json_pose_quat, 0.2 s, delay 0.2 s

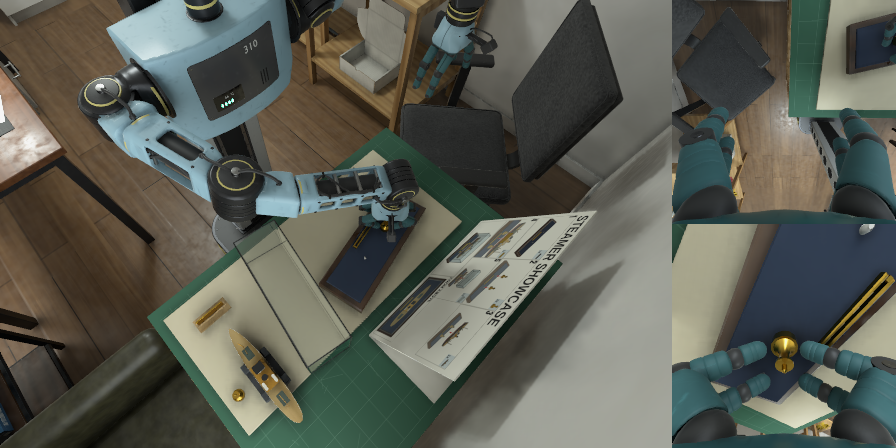R 486 97 857, -7 8 -99, -71 -70 0, 28, tips 19 -23 109, 19 22 109, -19 22 109, -19 -22 109. L 378 366 1083, 0 0 -100, 0 -100 0, 112, tips 19 66 131, 19 -66 131, -19 -66 131, -19 66 131. Base. Camera 702 -278 1687, -32 30 -90, 69 72 0
{"right": {"position": [0.486, 0.097, 0.857], "rotation": [0.021, -0.921, 0.387, 0.048], "gripper": 0.028, "thumb": [0.019, -0.023, 0.109], "index": [0.019, 0.022, 0.109], "middle": [-0.019, 0.022, 0.109], "ring": [-0.019, -0.022, 0.109]}, "left": {"position": [0.378, 0.366, 1.083], "rotation": [0.001, 1.000, 0.000, -0.001], "gripper": 0.112, "thumb": [0.019, 0.066, 0.131], "index": [0.019, -0.066, 0.131], "middle": [-0.019, -0.066, 0.131], "ring": [-0.019, 0.066, 0.131]}, "base": [0.000, 0.000, 0.000]}

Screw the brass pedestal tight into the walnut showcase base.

{"right": {"rotation": [0.021, -0.920, 0.388, 0.048], "gripper": 0.014, "thumb": [0.019, -0.014, 0.109], "index": [0.019, 0.014, 0.109], "middle": [-0.019, 0.014, 0.109], "ring": [-0.019, -0.014, 0.109]}, "left": {"rotation": [0.000, 1.000, 0.000, -0.001]}}
